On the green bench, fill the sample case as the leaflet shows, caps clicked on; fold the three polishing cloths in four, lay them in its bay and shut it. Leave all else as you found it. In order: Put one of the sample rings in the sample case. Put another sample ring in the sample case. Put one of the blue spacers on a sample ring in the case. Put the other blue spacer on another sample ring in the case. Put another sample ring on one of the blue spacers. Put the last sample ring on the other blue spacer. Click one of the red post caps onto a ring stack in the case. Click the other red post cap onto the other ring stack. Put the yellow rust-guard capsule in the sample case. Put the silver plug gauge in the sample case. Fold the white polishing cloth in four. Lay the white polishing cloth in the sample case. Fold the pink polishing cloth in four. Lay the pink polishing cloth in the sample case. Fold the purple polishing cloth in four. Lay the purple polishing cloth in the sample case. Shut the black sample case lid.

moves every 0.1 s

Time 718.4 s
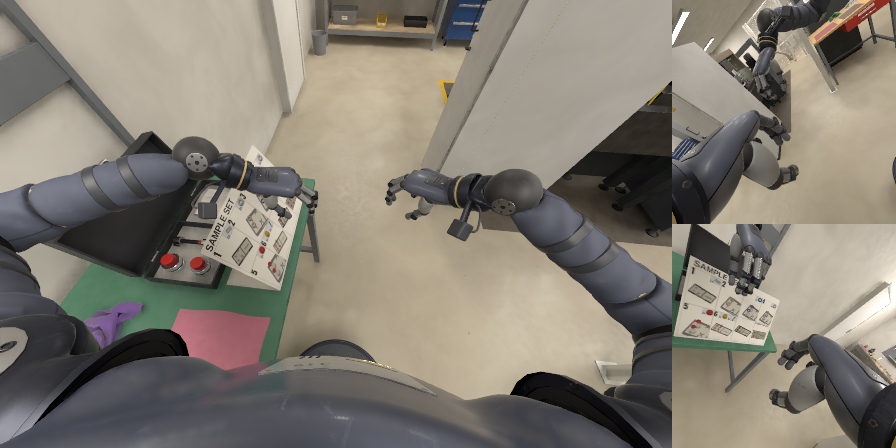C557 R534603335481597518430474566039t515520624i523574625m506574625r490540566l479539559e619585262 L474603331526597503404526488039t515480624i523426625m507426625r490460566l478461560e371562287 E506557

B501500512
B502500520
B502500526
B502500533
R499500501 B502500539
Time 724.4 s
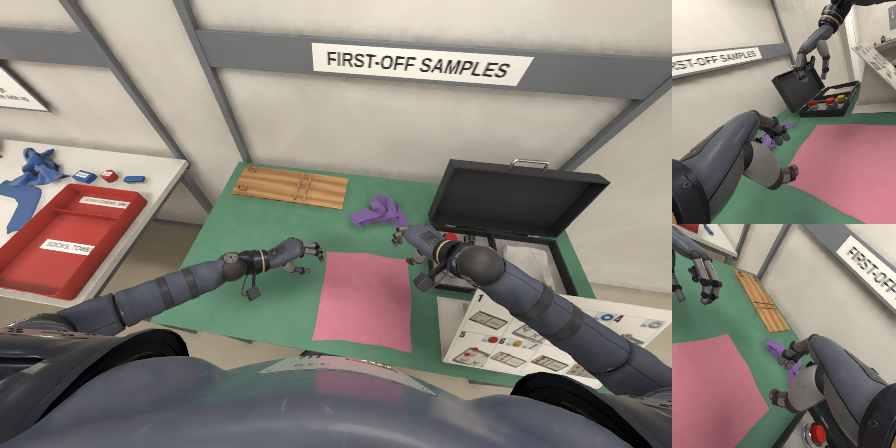C557 R542637321492599515457483589039t515520624i523574625m506574625r490540566l479539559e617596240 L479655319559581503435550443039t515480624i523426625m506426625r490460566l478461560e378596261 E506557

R506524490498508499500 L507515493496489506500
R505524490498509499500 L507511494496488508500
R505523490498509498500 L507509494495488508500
R505522489498509499500 L506508494496488509500
R506522488498509499500 L505508493496488509500
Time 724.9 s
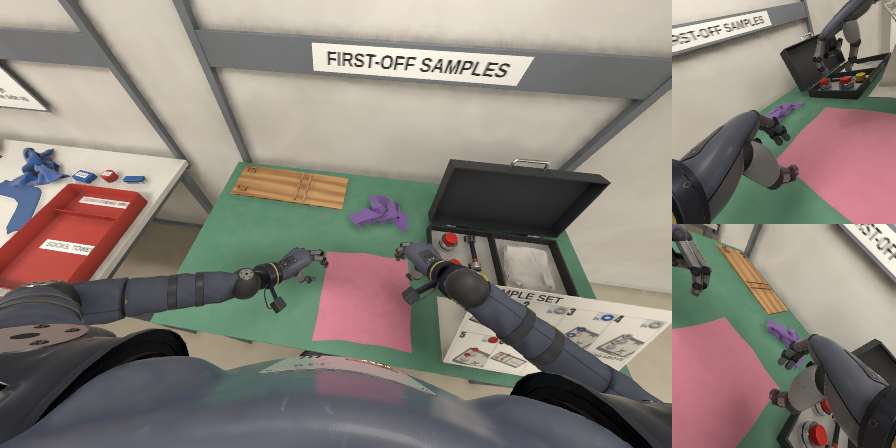C557 R545650315496599512473488595039t515520624i523574625m506574625r490540566l479539559e612601230 L482661316545589508443536426039t515480624i523426625m506426625r490460566l478461560e378591272 E506557

R506521487497509499500 L506507493495488509500
R505519487497509500500 L507507493495488509500e513504518
R505519487497509500500 L508506494496488509500
R505520488497509499500 L507506495496488510500
R505520488497508499500 L507507495495489509500
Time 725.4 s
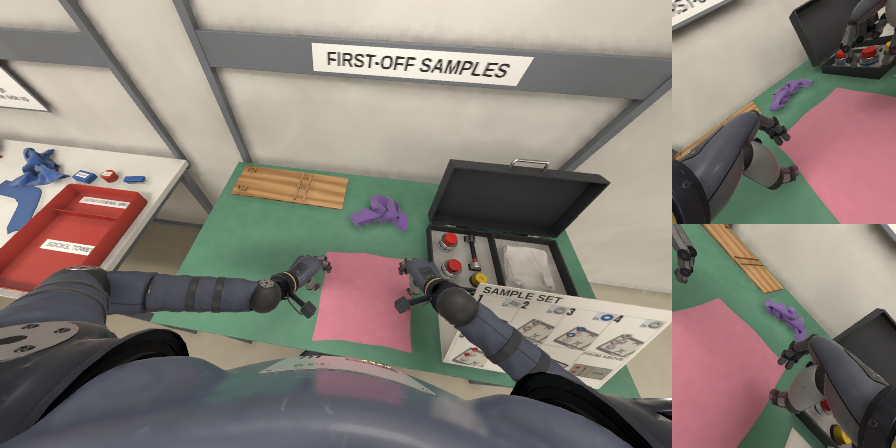C557 R548661308498600507489493599039t515520624i523574625m506574625r490540566l479539559e607605222 L485665313528596508457520412039t515480624i523426625m506426625r490460566l478461560e384594280 E506557

R505519488497509499500 L507507496496489509500
R505519489498509500500 L507508496496488509500
R504520490498509500500 L507509496496488509500
R503521492497509499500e488508493 L506511496496488509500
R503522494497509499500 L506513497495488509500
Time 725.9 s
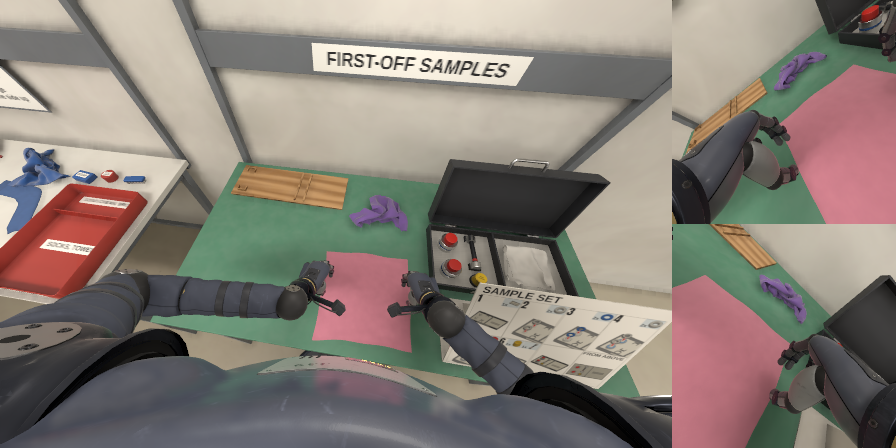C557 R550671303500600502506498600039t515520624i523574625m506574625r490540566l479539559e600609216 L488670310510599504476507403039t515480624i523426625m506426625r490460566l478461560e396604283 E506557

R502523497498506500500 L505515497495488509500
R502524498498504500500 L504517498496489508500e526515502
R502522499 L504522498498493505500e520511500
R501519499500501500500 L503526499499497503500
R500515499 L501523499
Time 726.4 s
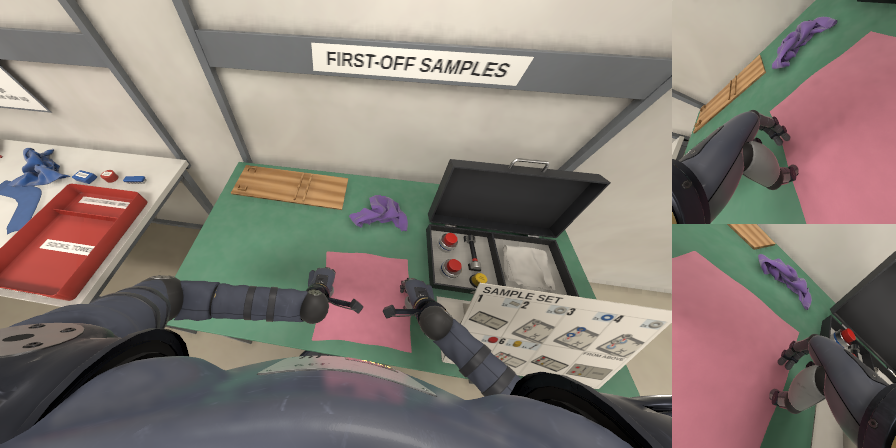C557 R551683302500600500511500599039t515520624i523574625m506574625r490540566l479539559e595612214 L489682309500600500489499401039t515480624i523426625m506426625r490460566l478461560e407611282 E506557

R500510499 L500517499
R500505500 L500509499
hold
L500500500
hold
R500500500 L500500500
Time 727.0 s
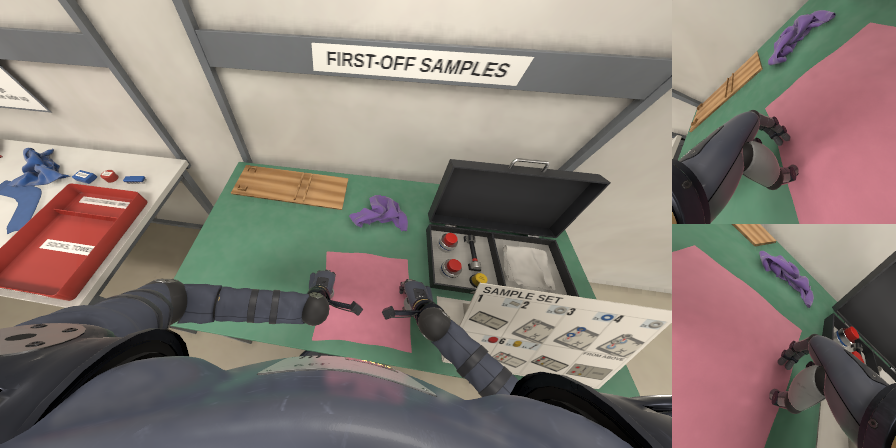C557 R552685302500600500511500599039t515520624i523574625m506574625r490540566l479539559e594613214 L489685309500600500489500401039t515480624i523426625m506426625r490460566l478461560e409612281 E506557

R500503500 L500503500
R500505500 L500505500501500499500
R500506500 L500506500
R500506500501500500500 L499506500502500500500
R500506500 L500506500
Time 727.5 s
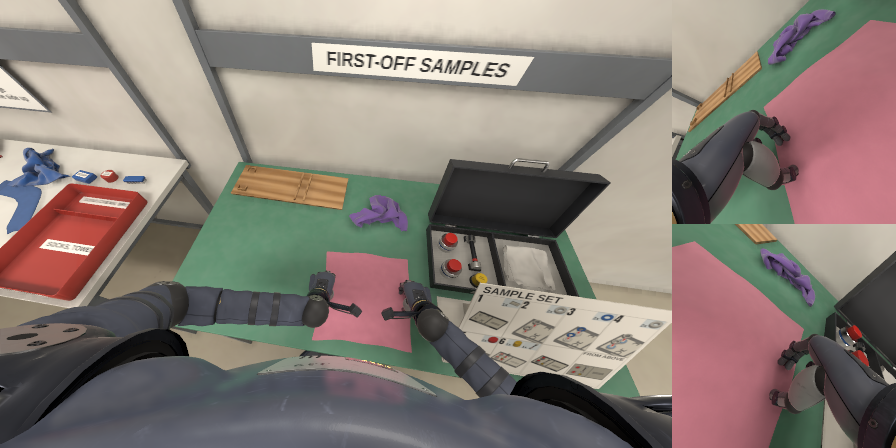C557 R552688302500600501511499599039t515519624i523573625m506574625r490540566l479539559e593613214 L489688309500600502489502401039t515480624i523426625m506426625r490460566l478461560e409613280 E506557

R500505499 L500507499501500500500
hold
R500504500 L499505501
R500503500 L499504501t502502501
L499503501
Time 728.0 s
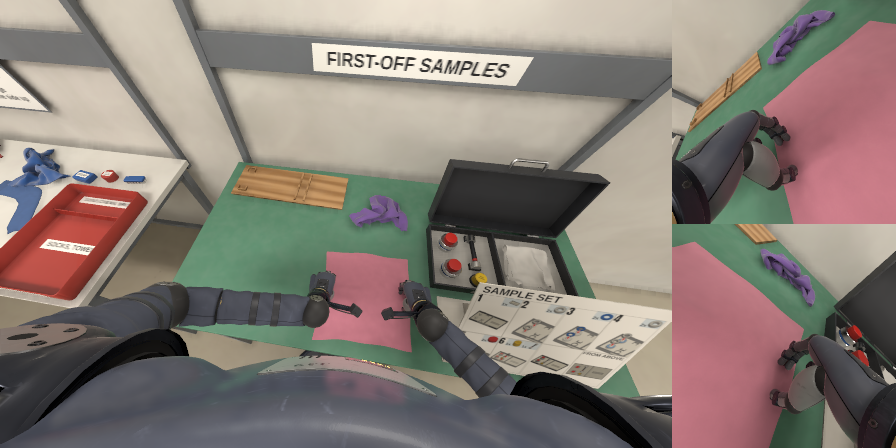C557 R551688302500600501511499599039t515520624i523573625m506574625r490540566l479539559e593614215 L490688309501600502488502401039t514480624i523426625m506426625r490460566l478461560e410613280 E506557

Ri501501500 Lt502502501
L499503500
R500502500
hold
Rt501499500
Rt501499501
Lt502502500
Ri499500500m499500501
Rt501504500i499496500m500496500 Lt501497500i500504500m500504500
Rt501506500i500495500m500495500 Lt501496500m500505500
Rt501507500m500494500 Lt500496500i500505500
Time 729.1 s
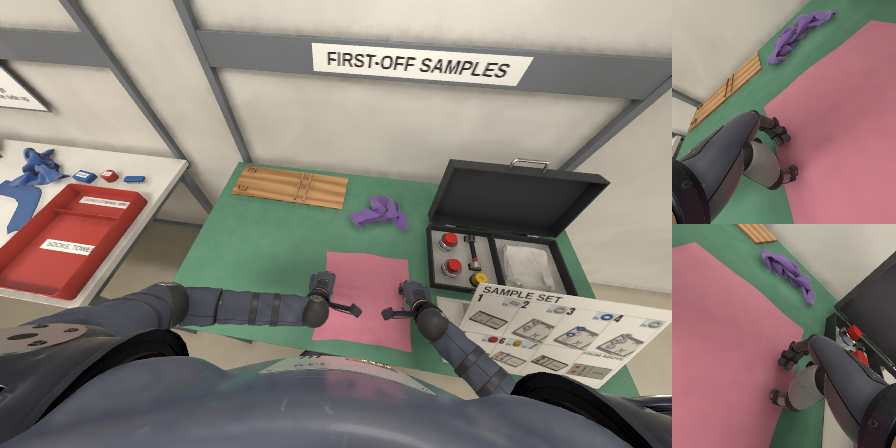C557 R551688302500600501511499599035t515521625i524571625m506571625r490540566l479539559e593614215 L490688309501600502488502401036t515479624i523429625m506429625r490460566l478461560e410613280 E506557

Ri500495500m500495500 Lt500496500i500505500m500505500
Rt500506499i500495500m500495500 Li500505500m500505500
Rt500506499i500495500m500495500 Lt501496500i500505500
Rt500506500i500495500m500495500 Lt501496500i500505500m500505500
Rt500504500i500495500m500495500 Lt501495500i500505500m500505500
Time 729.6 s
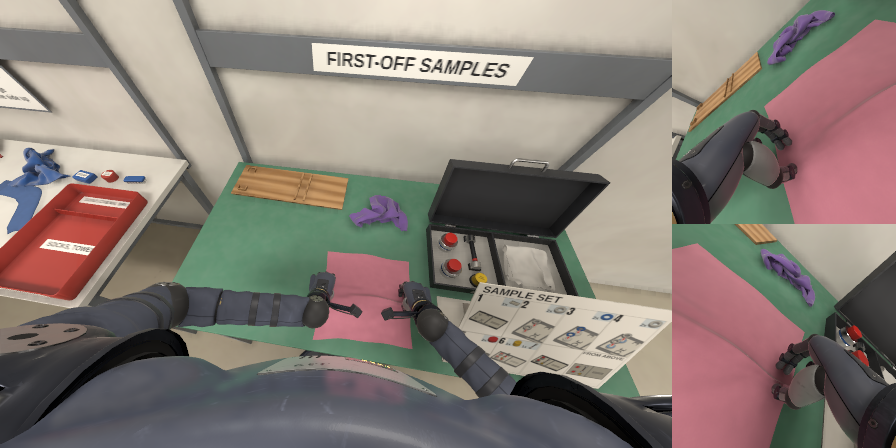C557 R551688302500600501511499599020t515529624i524564625m506564625r490540566l479539559e593614215 L490688309501600502488502401026t514477624i523436625m506435625r490460566l478461560e410613280 E506557

R501503500t500504500i500495500m500495500 L499504501t501495500i500505500m500505500
Rt500505500i500495500m500495500 Lt501495500i500505500m500505500
R501503500t500505500i500495500m500495500 Lt501495500i500505500m500505500
Rt500505500i500495500m500495500 Lt501494500i500505500m500505500
Rt500505500i500495500m500495500 Lt501494500i500505500m500505500
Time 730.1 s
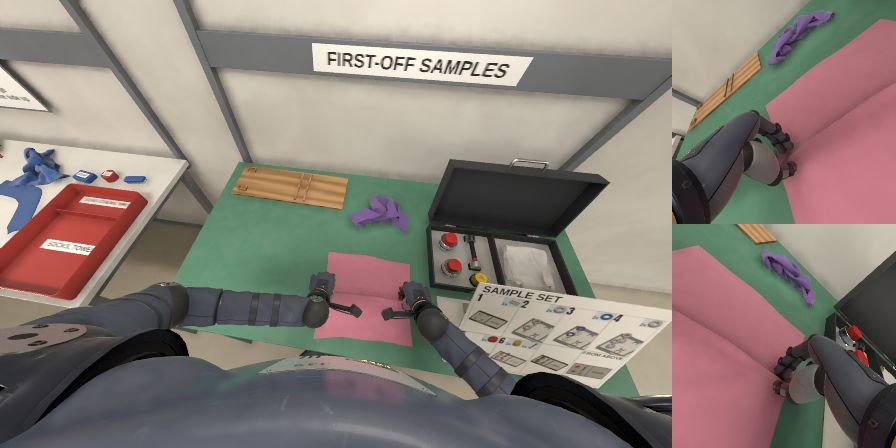C557 R552688302500600501511499599007t515534625i524557626m506556626r490540566l479539559e593613215 L490688309501600502488502401015t514473624i524444626m506443625r490460566l478461560e410613280 E506557

R500504500t500505500i500495500m500495500 Lt501494500i500505500m500505500
Rt500506500i500494500m500494500 Lt501494500i500506500m500505500
R501504500t500503499i500494499m500494499 Lt500494500i500506499m500505500
Rt501502499i499494498m500494499 Lt500494500i500506499m500505500
R501504500t502515496i498494498m499493497r500500499l500500499 Lt500493500m500505500
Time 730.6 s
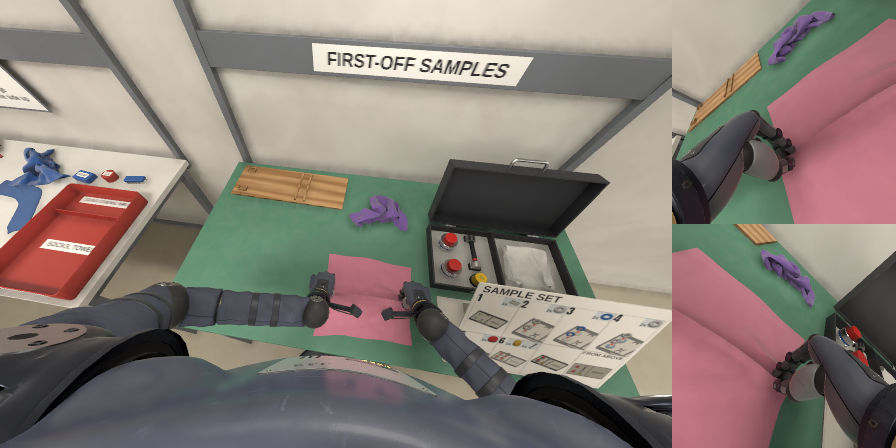C557 R552688303500600501511499599000t515535625i524550625m507551626r490540566l479539559e593614215 L490688309501600502488502401001t514467625i524451625m507450625r490460566l478461560e410613280 E506557

Rt503526491i496490496m499490494r500500497l500500497 Lt501493500
Rt504534485i495487494m498487491 L499504501t501496499m500501499
Rr500500497 Lt502485495i498505498m499507496r500500499l501500499
Ri498486493m497486492r500500497l501501498 L499504502t503474490i496510496m498512494r500500497l501500497
Rl501501498 Lt504467486i495513494m497515492
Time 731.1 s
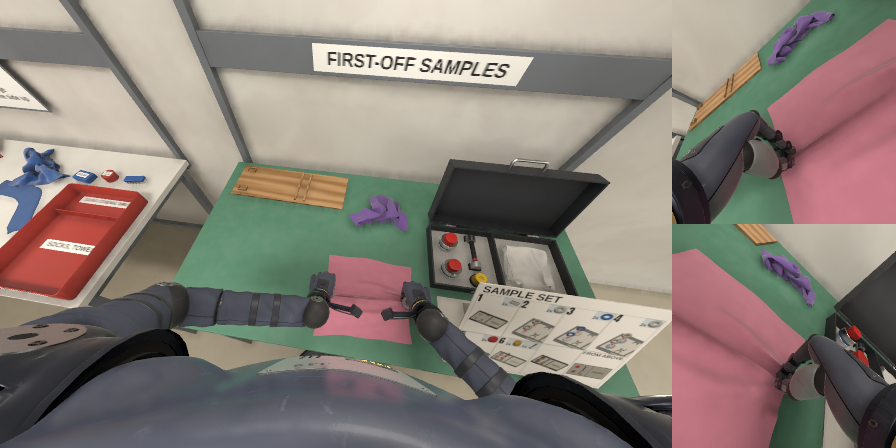C557 R551688302500600501511499599000t514538625i518550625m507549625r490540562l479539556e593614215 L490688309501600502488502401000t514465625i524454624m507453626r490460565l479461559e410613280 E506557

R502503500r500500497l501501498 Lr500500497
Ri498486494r500500497l500500498 L498504501m498514491r500500497l500500498
Ri497487494l500500498 Lr500500497l500500498
Rr500501497l500500498 Lr500500497l500500498
R501504500l500501498 Lr500500497l501499498
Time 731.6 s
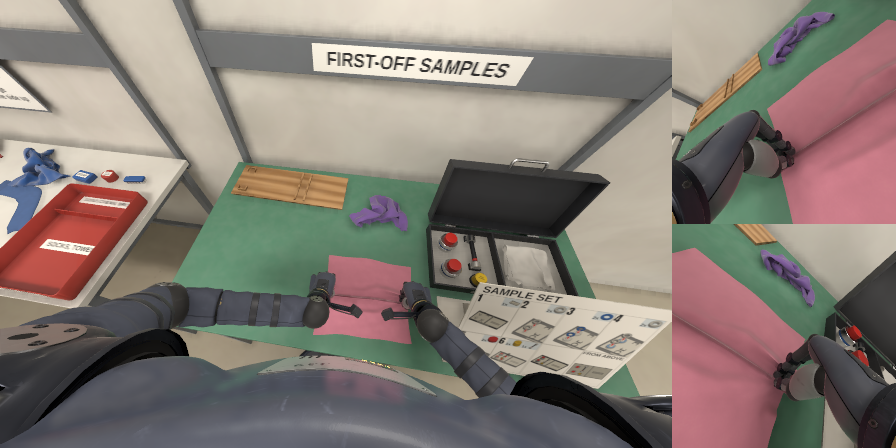C557 R551688302500600501511499599000t515539625i522548625m507549625r490541558l479540552e593614214 L490688309501600502488502401000t514464625i523454624m506453625r491460560l479460554e410613280 E506557

Rr500501498 Ll501499498
R501503500r500501498l500501499 L498505501r500499497l500499498
Rl500501499 Ll500500498
Rr499501499 L498504501l500499498
Rr499502499 Lr499499499
Ll500499499
Rr500501500 Lr499498499
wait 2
R501502500
hold
R501503500 L498505501
hold
L498504501
hold
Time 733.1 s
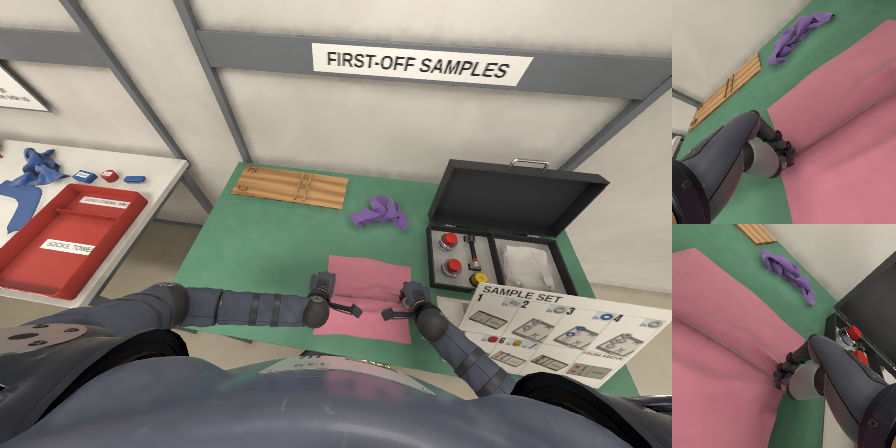C557 R551688302500600501511499599000t515539625i522548625m507549625r490543556l478542551e593614215 L490688309501600502488502401000t514464625i523454624m506453625r490458556l478458551e410613280 E506557

hold
R501497500500500499500 L498498501
R501490500501500499500 L498490501501500501500
R500481501 L498481501
R499475500502500500500 L498475500502500500500
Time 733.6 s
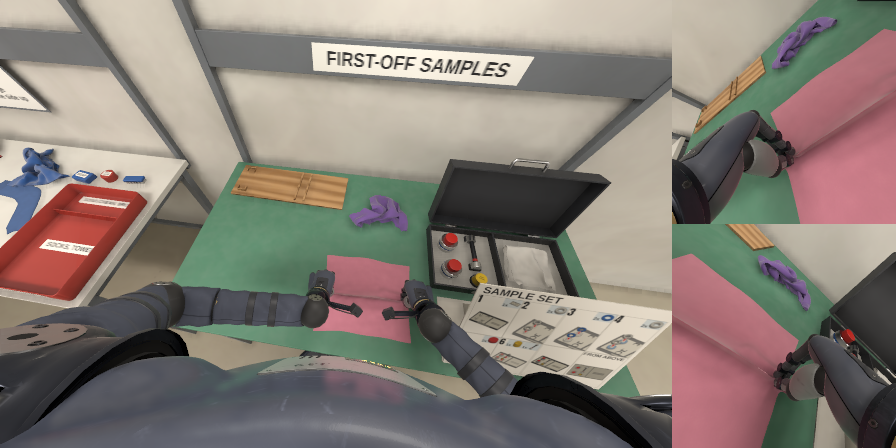C557 R551682302500600502511498599000t515539625i522548625m507549625r490543556l478542551e593613213 L489682309500600503489503401000t514463625i523454624m506453625r490458556l478458551e408612279 E506557

R499470499502500499500 L498471500e493493505
R498468499502501499500 L497468501502500500500e492492507
R496468501503501499500 L494468502503500501500e490492506
R492469502504500499500 L491469501503500500500e488492504
R488470502504500500500 L487470502504501500500
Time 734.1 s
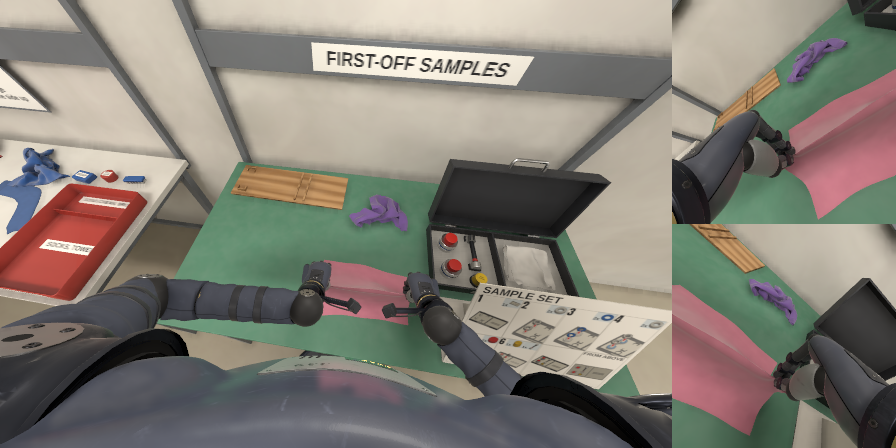C557 R549666303502600507512492599000t515539625i522548625m507549625r490543556l478542551e595611211 L487666310501600508489508401000t514462625i523453624m506453625r490458556l478458551e403608282 E506557

R484471502504501500500 L483471503504501500500
R480473502504501499500 L480473504503501500500
R478475503504500499500e484510505 L478475505503500500500
R476478505504500499500e482511507 L476478506504500499500
R474481505504501500500e477513507 L474481506504501499500
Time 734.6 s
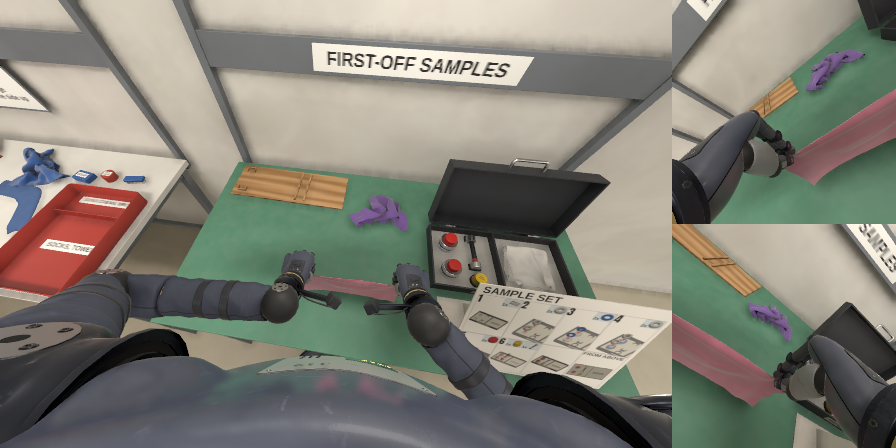C557 R537651305503599516513484598000t515539625i522548625m507549625r490543556l478542551e588615212 L475651313502599516488516402000t514462625i523453624m506453625r490458556l478458551e391601281 E506557

R471485505 L471486507503501500500
R469489505 L469489507
R468491506 L468491507500501500500e472470493
R468492507500501499500 L468492508e473468492
R468494507 L468494509e475468489
